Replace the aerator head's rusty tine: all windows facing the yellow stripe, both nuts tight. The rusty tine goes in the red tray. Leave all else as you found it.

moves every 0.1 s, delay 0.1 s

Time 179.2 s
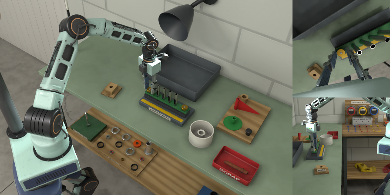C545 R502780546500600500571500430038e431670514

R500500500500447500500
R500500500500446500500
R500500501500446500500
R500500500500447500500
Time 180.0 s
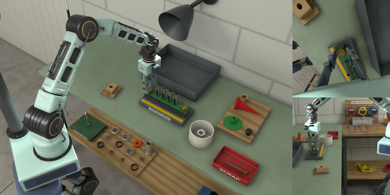C545 R502780546501600500565500576038e441663503

R500499500500469500500
hold
R500501500
R501501500500500500484
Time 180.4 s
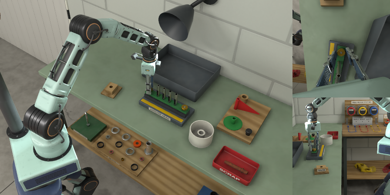C545 R502780546500600500523500597038e445662500

R500500500
hold
hold
hold
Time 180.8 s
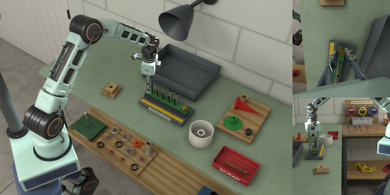C545 R502780546500600500523500597029e445662500

hold
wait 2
R500500500500508500500
R500500500500516500500
R500500500500519500500
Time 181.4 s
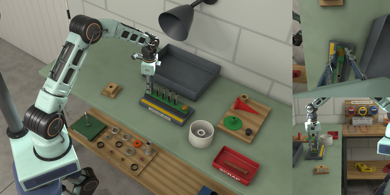C545 R502780546500600500527500596029e444663501

R501500500500519500500e493502507
R500500500500497500504e501500499
R499500500500490500500
R500500500
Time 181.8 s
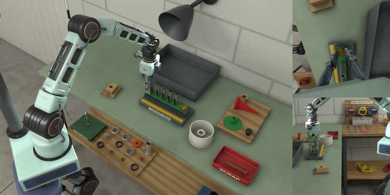C545 R502780546500600500541500591029e443663502

hold
hold
R500500500500508500490
R500500500500516500500
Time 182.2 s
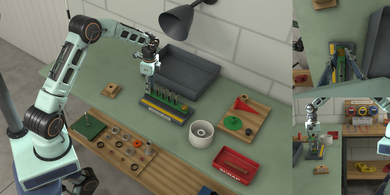C545 R502780546500600500539500592029e444663501

R500500500500520500500
R500500500500520500510
R500500500500513500509
hold
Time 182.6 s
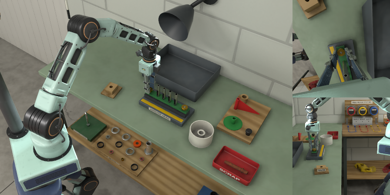C545 R502780546500600500561500579032e442663503

hold
hold
hold
R500490500
R500478500501497499500
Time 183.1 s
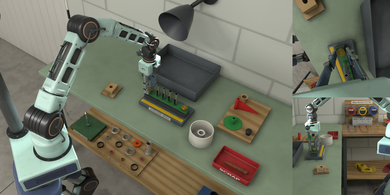C545 R502780546500600500563500578038e442663503

R500469501503485496500
R500467500505473493500
R501464500505466490500
R500463498505464488540
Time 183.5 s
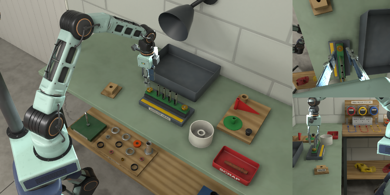C545 R502766546507600507538491592038e438655496

R496467491504464486540
R492474481502464485540
R488479474501464484540
R486482471500466484540
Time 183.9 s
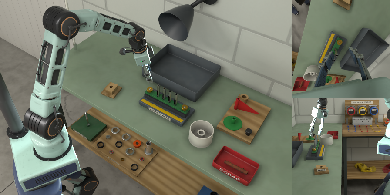C545 R500753540522596520481484597068e430642479

R486485471498469484540
R488487474497473485540
R491490481498479489535
R495494487498487492500
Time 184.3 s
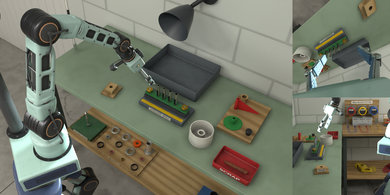C545 R494747529533589531438496578124e420634460

R498498494499494496500
hold
hold
R500500500
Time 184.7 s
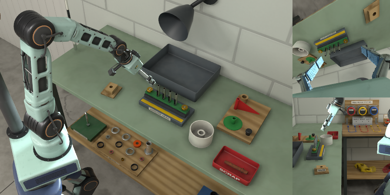C545 R493746526535588533431500573138e417632456

hold
hold
hold
hold
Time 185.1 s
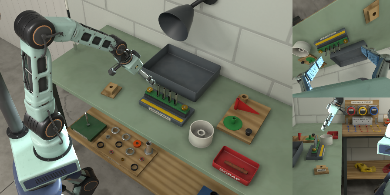C545 R493746526534588533432500573138e417632456

hold
hold
hold
hold
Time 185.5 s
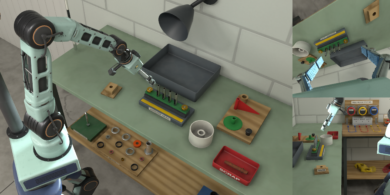C545 R493746526534588533432500573138e417632456

done
